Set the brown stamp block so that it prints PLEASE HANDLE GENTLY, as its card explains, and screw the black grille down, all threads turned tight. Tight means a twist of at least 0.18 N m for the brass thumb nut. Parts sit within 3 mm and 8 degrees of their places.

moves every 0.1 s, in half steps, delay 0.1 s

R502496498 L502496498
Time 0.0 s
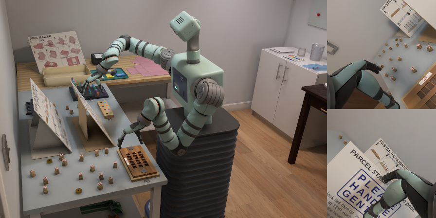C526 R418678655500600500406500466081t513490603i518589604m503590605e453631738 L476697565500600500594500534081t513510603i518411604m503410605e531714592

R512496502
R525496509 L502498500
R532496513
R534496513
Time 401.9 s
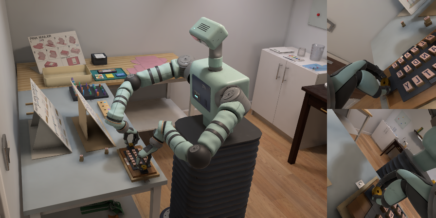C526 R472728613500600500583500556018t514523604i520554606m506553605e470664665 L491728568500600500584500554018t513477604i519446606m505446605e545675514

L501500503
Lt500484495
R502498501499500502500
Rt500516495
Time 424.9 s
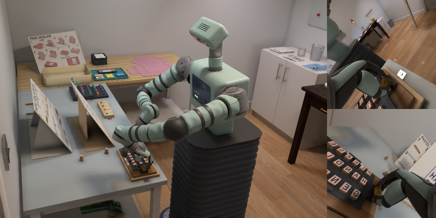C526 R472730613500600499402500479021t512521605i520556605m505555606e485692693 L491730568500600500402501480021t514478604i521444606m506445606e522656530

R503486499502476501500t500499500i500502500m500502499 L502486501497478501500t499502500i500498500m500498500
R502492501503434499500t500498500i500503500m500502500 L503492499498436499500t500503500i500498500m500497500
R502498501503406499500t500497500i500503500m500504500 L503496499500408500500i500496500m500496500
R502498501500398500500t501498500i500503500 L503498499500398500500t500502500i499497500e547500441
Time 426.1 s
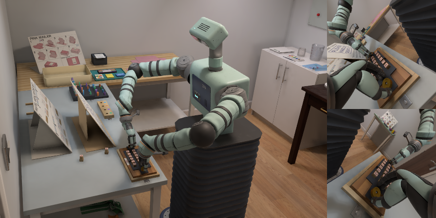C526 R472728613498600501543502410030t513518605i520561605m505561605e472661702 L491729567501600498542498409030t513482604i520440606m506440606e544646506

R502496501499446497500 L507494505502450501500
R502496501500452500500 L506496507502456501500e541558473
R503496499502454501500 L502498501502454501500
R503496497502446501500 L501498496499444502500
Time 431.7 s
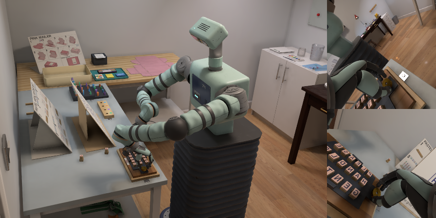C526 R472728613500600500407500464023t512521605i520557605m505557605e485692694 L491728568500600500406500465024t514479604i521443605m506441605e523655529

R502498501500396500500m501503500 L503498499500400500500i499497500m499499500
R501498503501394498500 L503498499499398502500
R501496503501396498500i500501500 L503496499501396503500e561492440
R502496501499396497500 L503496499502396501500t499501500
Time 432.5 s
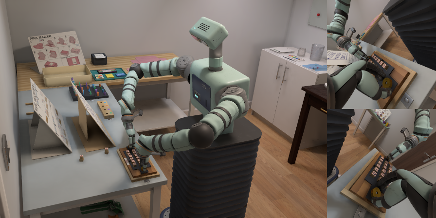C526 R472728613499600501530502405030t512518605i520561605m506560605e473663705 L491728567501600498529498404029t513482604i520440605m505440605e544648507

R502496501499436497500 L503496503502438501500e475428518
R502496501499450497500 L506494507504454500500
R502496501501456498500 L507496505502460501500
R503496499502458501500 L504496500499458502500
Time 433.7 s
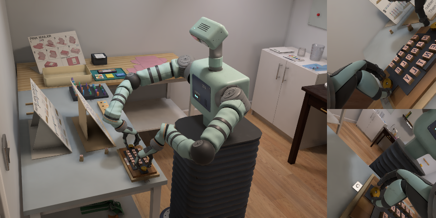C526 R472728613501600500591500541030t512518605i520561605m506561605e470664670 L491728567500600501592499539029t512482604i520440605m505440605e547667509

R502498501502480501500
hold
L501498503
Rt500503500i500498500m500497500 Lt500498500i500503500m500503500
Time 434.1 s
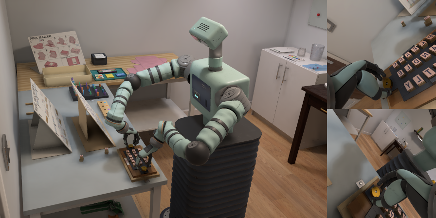C526 R472728613500600500583500556030t512518605i520561605m506561605e470664665 L491728567500600500584500554029t512482604i520440605m505440605e543671513

R501504503t500505500i500495500m500495500 L501504503t500496500i500505500m500505500
R501510503499500502500t500505500m500495500 L501512503t500496500i500505500m500505500
R502508501t500505500i500495500m500495500 L502510501t500496500i500505500m500505500
R502502501t501500500i499500500m500499500 L502502501500498500500t500501500i500505500m500505500
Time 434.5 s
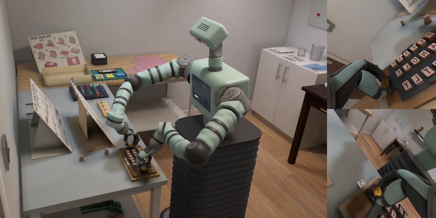C526 R472730613500600500583500556022t512522605i520557605m506556605e470665665 L491730567500600499585500553022t512479604i520444605m505445605e543672514

Rt501506498i499497499m500497498 Lt500498499i500501499m500501499
R501500503500508500500t501512496i499494498m500495497 L502500501501506498500t501491498i499504499m500504498
R501500503500544500500t501516495i499492498m499493497 L504500501501544498500t502485496i499506498m500506497
R502498501500582500500 L504498501500582500500t502484496i499507498m500507497e536452454
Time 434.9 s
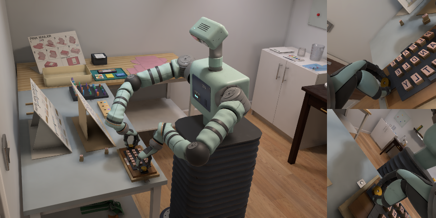C526 R472730613500600500587500550019t512524604i520556605m506555604e470665665 L491730567501600500587499548020t513478604i520446605m505446605e543672514

R502498501500598500500t503514496 L502498501502600501500i499508498
R503498503500602500500i499492498 L502498501502604501500t500485496
R503498503497604501500t503515496e504506588 L504498501502604501500m500507498e512426477
R501498503497598501500 L504498501503600499500
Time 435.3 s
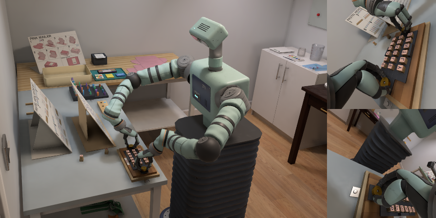C526 R472730613499600501598501478018t512524604i520555605m505553604e470667679 L491731567501600499597499476018t513477604i520446605m505446605e551660505

R501498503498572499500 L502496501503574499500
R502498501498548499500 L500496500502548501500
R502498501498538499500 L502498501500536500500
R502498501498534499500 L503498503501534498500
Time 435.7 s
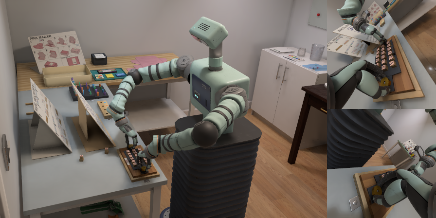C526 R472730613499600501575501434018t511524604i520555605m504553604e471667693 L491730568500600500573500432018t513477604i521446605m505446605e547645505

R504498500498532499500 L504500506503534499500
R504498501497534501500m501497499 L501500507502534501500
R502498501499548502500 L497496501499546504500e395402637
R502498501500564500500 L497494497497562501500e434452599
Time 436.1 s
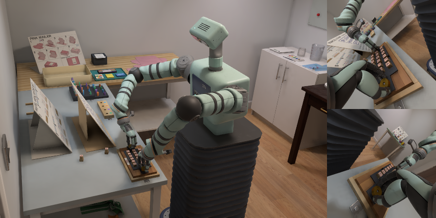C526 R472730613499600500554501416018t511524604i520555605m505553604e472667699 L491730568499600501553502415018t512479604i520448605m505448605e532627518

R504498501500574500500 L504496500497574497500e462496556
R504500500500584500500 L504498500497586497500e469512544
R505500498500592500500 L504498500499596497500e472524538
R505498498499598502500 L504498501498600499500e477538525
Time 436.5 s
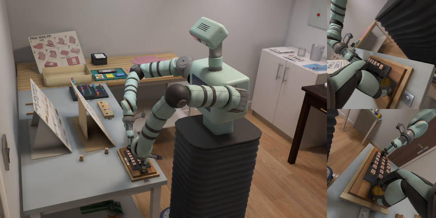C526 R472730614500600502498502400018t511524604i521555605m506554604e474665706 L491730568500600501495501400018t514478604i520447605m505447605e522622533

R503498499499602504500t505515495 L504498501498602499500e480548518
R503498499497604503500 L504498501498602499500e483552515
R501498496499604502500 L502498501498602499500e483550521
R501498496499604502500 L500498500500602500500e480542533
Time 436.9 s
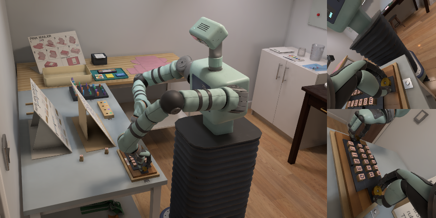C526 R472730614501600500429501430018t511524604i521555605m506554604e479678706 L492730568500600500427500432018t514478604i521447605m505447605e518631537

R503498497501596503500 L500498500500596500500
R503496497501560503500 L499498502497560501500t498484495m500506497
Rt506516496
R501498496501504503500
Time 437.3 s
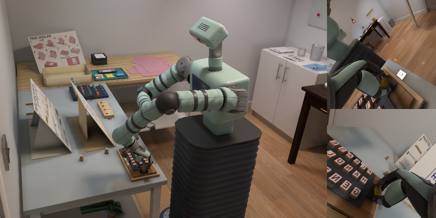C526 R472730614500600499402500478018t511524604i520555605m505554604e486693694 L491730567501600500402500480018t514477604i521446606m505447605e514635545

hold
hold
R501496498t505512496i499494498m500496499 L501496503502500501500t499489497i499506498m500505498
R501492498t502504499i499498500m500499500 L503492503t500496499i499502499m500502499e504504489
R501486496t500499500i500501500m500501500 L504488501t500501500i500499500m500499500e503506486
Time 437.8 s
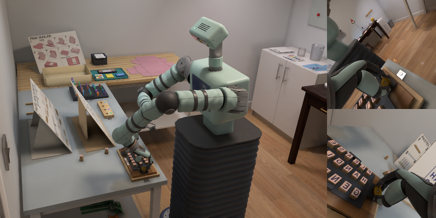C526 R472730614500600500402500479018t511524604i520555605m505554605e486694693 L491730567501600500402501480018t514477604i521446606m506446605e514635545

R501482496502492501500t500499500i500501500m500502500 L502484501500494500500t500501500i500499500m500499500e506502485
R503486499502456501500t500499500i500502500m500502500 L502486501499458502500t500501500i500498500m500498500
R502494501502418501500t500497500i500503500m500503500 L504494501499418502500t500503500i500496500m500496500
R502496501500400500500t501496500i500504500m500504500 L504498501500400500500t499504500i500495500m500495500
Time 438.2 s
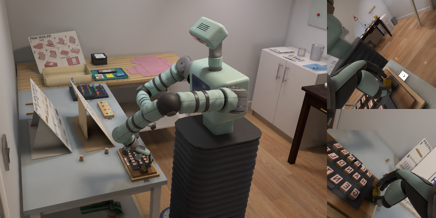C526 R472728613500600500406500465022t511522604i520557605m505556605e484690696 L491728567500600500406500467021t514479604i521444606m506445605e516635540

R502496501501396498500t502497500 L501500498500396500500t499503500i499496500m500496500
R502496501501396498500m500502500 L503500499502396501500t499501500
R502496501499396497500 L503498499501396503500e548486440
R499496502499396497500 L503496499501396503500
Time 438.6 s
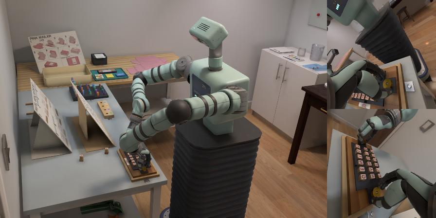C526 R473728613499600502457501410029t512518604i520560605m505560605e478674707 L491728568501600499455499411030t513482604i520439606m506440605e525635524

R497496503498398499500m500501500 L502496501502396501500
R496496500498400499500 L502498501502396501500
R499494497499398497500 L502498501501396503500
R501494498499396497500 L502496501501396503500
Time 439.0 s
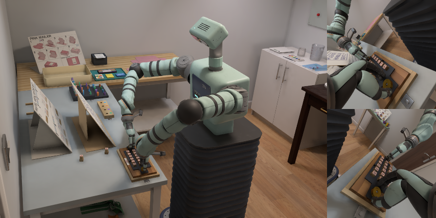C526 R472729614499600501532502405030t512518604i520560605m505561605e472662704 L491728568501600499531499405030t513482604i520439606m506440605e533629516

R503496499501396498500 L502496501500396500500
R503496499501396498500 L503498499500398500500
R503496499501396498500 L503498499497398501500
R503496499502396501500 L504498500497396501500
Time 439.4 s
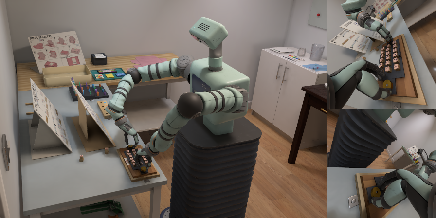C526 R472728614500600500589500455030t512518604i520560605m505561605e470665689 L491728568501600501589499454030t513482604i520439606m506440605e532625518

R503496499502394501500 L504498500497396501500e478554511
R503496499502394501500 L504500500497398501500
R502496501502404501500 L504498501497404501500e473562524
R502494501502440501500 L503496503497440501500
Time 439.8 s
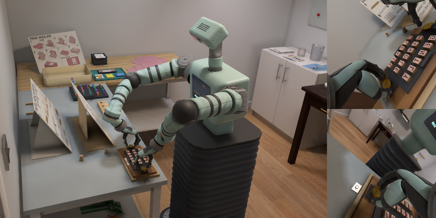C526 R472728613500600500595500531030t512518604i520560605m505561605e469664670 L491728567501600501595499530030t513482604i520439606m506440605e527633521

R502496501502478501500 L503498503497480501500
hold
hold
R502506501t500502500i500498500m500498500 L502506501t500497500i500504500m500503500
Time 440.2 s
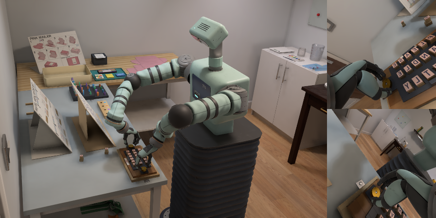C526 R472728613500600500583500555030t512518604i520560605m505561605e470663665 L491728568500600500584500554030t513482604i520439606m506440605e525638524

R502512501t500505500i500495500m500496500 L502514501t500495500i500506500m500505500
R502508501m500496500 L502510501t500495500i500506500m500505500
Rt500504500i500495500m500496500 Lt500496500i500506500m500503500
R502498501t500501500i500499500m500496500 L504498501t500501500i500502500m500501500
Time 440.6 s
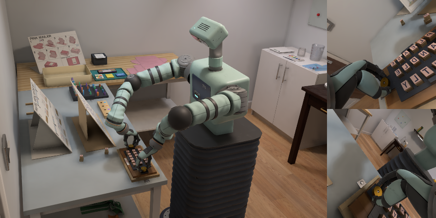C526 R472730613500600501583500555023t512522604i520557605m505558605e471664664 L491730567500600500584500554022t513478604i520444606m506443605e525640524

R502498501499506502500t500499500i499500500m500496500 L504498501500506500500t500494499i500503499m500503499
R502498501499542502500t500504499i499497499m500499499 L502500501500542500500t501488497i499506498m499506498
R502498501498582499500t501510497i499494498m500497498 L502500501500582500500t501484495i499509497m499509497e538480455
R501498503498600499500t502516495i499491497m500494497 L502498501500600500500
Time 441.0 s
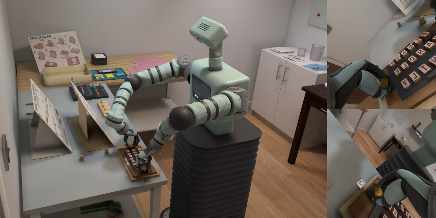C526 R472730613499600500590501543021t512522604i520557605m505556605e470665667 L491731567500600500591500542020t513477604i520445606m505444605e527640521

R501498503498602499500e498508581 L502496501500604500500t500484495i499509497e538464466
R501498503498602499500t503515496i499492498 L503496499502604501500
R502496501498604499500 L502496501503604499500i498507498
R502496501498604499500 L500496500501604498500
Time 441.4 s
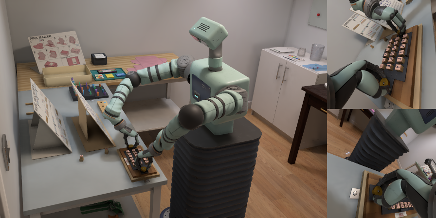C526 R472731613499600501595501469019t512524604i521555605m506555604e470667684 L491731568500600499595500467018t514477604i520447605m505445605e535633514

R501498503498604499500 L500496500500604500500
R501498503497604501500 L500496500500604500500
R501498503497602501500 L500498500501602498500e473512524
R504498501498600499500 L500498500501600498500
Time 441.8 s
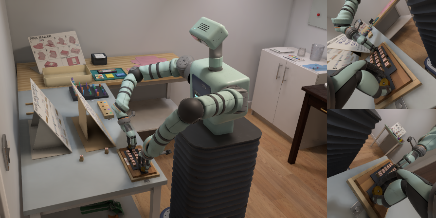C526 R472731613499600501545502411019t512524604i521555605m506554604e472665701 L492731568500600499544500410018t514477604i520447605m505446605e533628517

R504498500498598499500 L500496500500600500500
R504498500497598501500 L500496500500600500500
R505498498497602501500 L500498500498600499500t498484495
R503496499497604501500 L499498502498602499500
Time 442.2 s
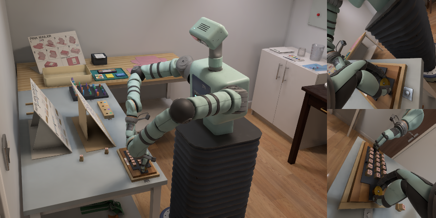C526 R472731614500600502472502404019t511524604i521554605m506555604e476669707 L492731567500600500470500405018t514477604i520447605m504446605e525633524

R503496499499604504500 L499496502500604500500
R503498497499604504500 L501496503500604500500
R503496497499598504500t505515495 L501496503498598499500e468510569
R501496496501564503500 L500496504498564499500
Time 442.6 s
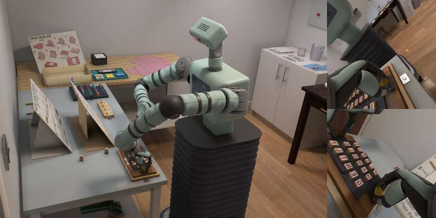C526 R472731614501600500413501452019t511523604i521554605m506555604e482686700 L491731567499600500412500453018t514477604i520447605m505446605e516635538

R501496496501524503500 L500496504498524499500t497484495
hold
hold
R503494499t504513497i499495499m499496499 Lt497487496i499506498m500506498
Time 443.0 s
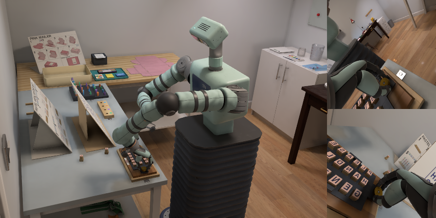C526 R472731614500600500402500478019t511523604i521554605m506555604e486693693 L491731567500600499402500480018t514477604i520446605m505446605e514636544

R503492499t502505499i499498500m500498500 L501492503t499495499i500502499m500502499
R501486498t500499500i500500499m501500500 L501486503t500501500i500499500m500499500
R501480498500494500500t500499500i500501500m501501500 L503480503502494501500t500501500m500499500
R503484499502458501500t500499500i500502500m500502500 L503484503502458501500t500502500i500499500m500499500
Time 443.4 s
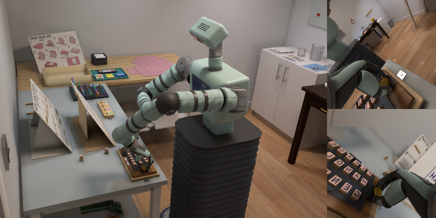C526 R472729613500600500403500478021t511521604i520555605m506556605e486693693 L491729567500600499402500479021t514478604i520445605m504444605e514635544

R504494500502418501500t500497500i500505500m500504500 L502492501500418500500t500503500i500496500m500497500
R503498499500400500500t501496500i500504500 L503498499500400500500t499504500i500495500m500496500
R500496500501396498500i500503500m500503500 L503498497500396500500i500496500m501496500
R501496503501396498500 L503498499502396501500
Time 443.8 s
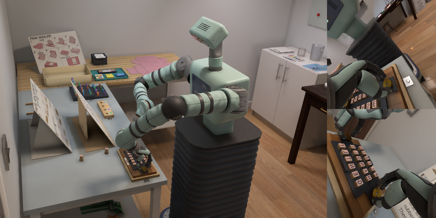C526 R472728613499600501432500426028t512519604i520559605m506559605e481682703 L491728568500600499431499428027t514481604i520441605m505441605e519635533

R503496503499396497500 L503498499502398501500i500499500
R501496503499396497500 L503496499501398503500t499500500
R497496501498398499500 L503496499501396503500
R496494499498398499500 L502496501502396501500
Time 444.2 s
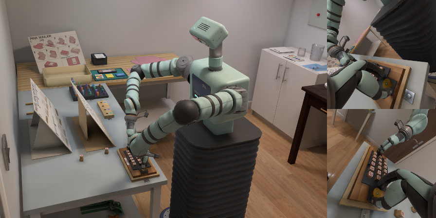C526 R473728614499600502504502400030t512518604i520560605m506560605e475665707 L491728568500600499502499400030t513482604i520440605m505439605e530632519

R499494497499398497500 L502496501502396501500
R501494498499396497500 L502496501499396502500
R503496499501396498500 L502498501499396502500
R503496499501396498500 L503498499499396502500
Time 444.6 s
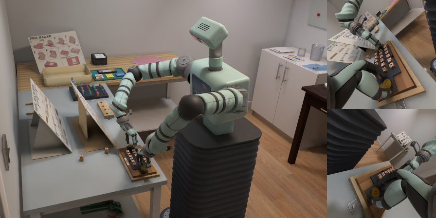C526 R472728613499600500573501431030t512518604i520560605m506560605e471664697 L491728568500600500572499430030t513482604i520440605m505439605e534625517

R504498500501396498500 L503498497499398502500
R504498500502396501500 L504498500499398502500
R502496501502396501500 L504498501500398500500
R502496501502396501500 L504498501498398499500e468552526
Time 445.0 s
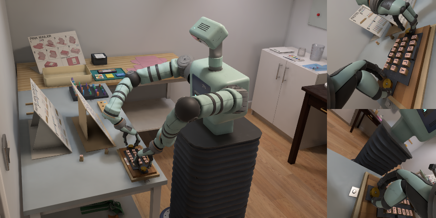C526 R472728613500600499600500503030t512518604i520560605m506560605e469665679 L491728567500600501600500501030t513482604i520440605m505439605e531628519

R502496501502404501500 L504498501497404501500e472562526
R502496501502440501500 L504498501497440501500
R502496501502478501500
hold
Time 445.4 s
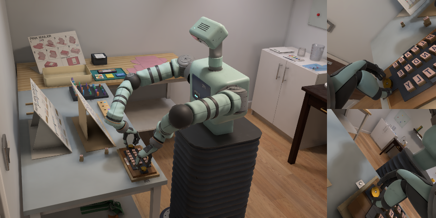C526 R472728613500600500584500555030t512518604i520560605m506560605e470663665 L491728567500600501584499554030t513482604i520440605m505439605e526638523

hold
R501508503t501502500i500498500m500498500 L501506503t500497500i500503500m500503500
R501516503t501504500i500496500m500496500 L499512502t500495500i500505500m500505500
R501510503m500496500 L499508502i500505500m500505500
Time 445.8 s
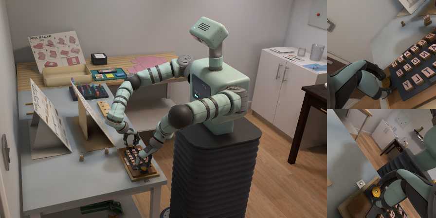C526 R472730613500600500583500555028t512519604i520559605m506559605e470664665 L491729568500600500584500554027t513480604i520441605m505441605e525639524

Rt500504500i500496500m500495500 L502502501t500496500i500505500m500505500
Ri500496500m500495500 Lt500501500i500505500m500505500
R502498501t500504499i499498499m499498499 Lt501495499i499503499m500503499
R498498499t502517495i498493498m499493497 L505500504500498500500t502481494i498509497m499509496
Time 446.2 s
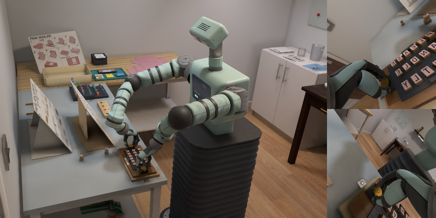C526 R472730614500600500583500556022t513521604i521555605m506555606e471665665 L491730568500600500584500553021t513479605i520445606m506445606e525640524

R496498499499506502500t503529489i498487496m499487494 L507500505500506500500t503470488i498514495m499514493
R498498499499542502500t504530487i498484494m499485493 L506498502500544500500t504468486i498517494m499516492
R499498502500582500500t503529487i497481493m499483492 L504498500500582500500t504469486i497518493m500518492e539484456
R500498504500600500500 L504498500500598500500m500517492
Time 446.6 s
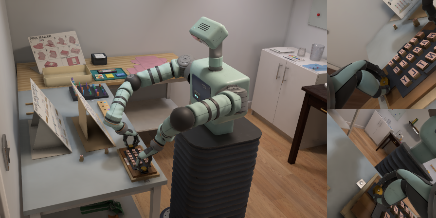C526 R472731613499600500593500536017t513526603i521556605m504555605e470665666 L491731568500600500594500534017t513475604i521446605m505445605e527640522

R500498504499602502500m501484493e497506583 L503498499500602500500e537462467
R501498503497602501500 L503498499501604498500
R500498504498604499500 L503498499501604498500
R500498504498604499500 L501498498500604500500
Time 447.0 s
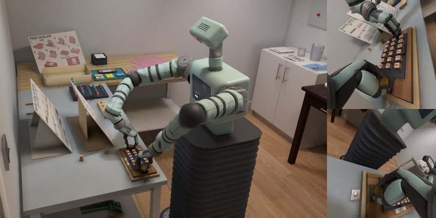C526 R472731614499600501592501460017t512525604i520555605m505554605e470667684 L491731568500600499591500459017t513476604i519446605m506446605e534632514

R502498505497602501500e511488580 L501496498500604500500
R502498505497602501500 L501498498501604498500
R502498505500602500500 L499498497501604498500
R505498504498600499500e519508544 L499498497500602500500
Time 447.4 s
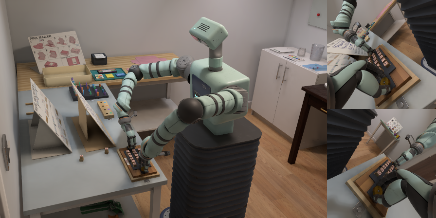C526 R472731614499600501537502407017t511525604i520555605m506555605e472664701 L491731567500600500535500406017t514476604i519446605m506446605e533629517

R507500503497598501500e532552539 L499498497498598499500e464526537
R507500503499600502500e537572521 L499498497498600499500
R504498501499602502500t508529486 L499498497498602499500t501469485
R502498501497604503500 L500498500498602499500
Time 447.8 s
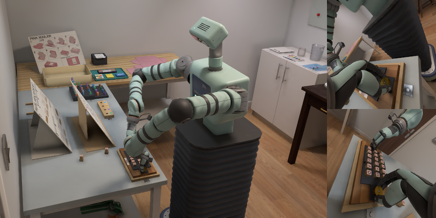C526 R473731614500600501464502407017t508526603i520555605m506556605e477671708 L491731567500600500461500408017t515475604i519445605m506446605e525633524

R502498501499604504500 L500498500498602499500
R501498498501606503500 L500498500500604500500
R501498498501600503500t513528487m498481491 L500496500500598500500t497470486i499519493e470510563
R504496500501564503500 L500496500498564499500
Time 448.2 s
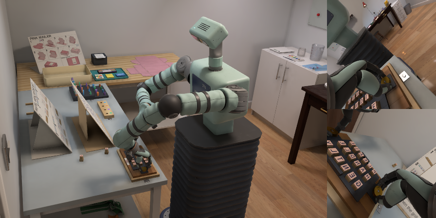C526 R473731614501600500409501459014t505527603i520554605m506553605e485689700 L491731568500600500408500462016t521474604i519444606m505447605e516636539

R505496498501524503500t516528487m498486493 Lt490471486i498521492m499514493
hold
Lt487473487
Rt513523491i498485495m500491496 Lt492477490i498517494m501512494
